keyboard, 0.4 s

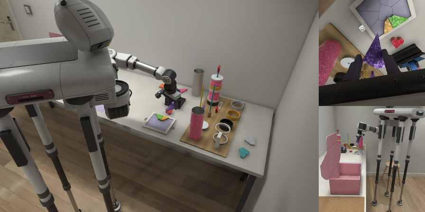R 86 837 1090, 14 98 15, -66 -2 75, 45. Base. Camera 1003, 0 61 79, 100 0 0

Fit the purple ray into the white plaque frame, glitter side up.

> a67 f59 s9 k8 e15 j17 x6
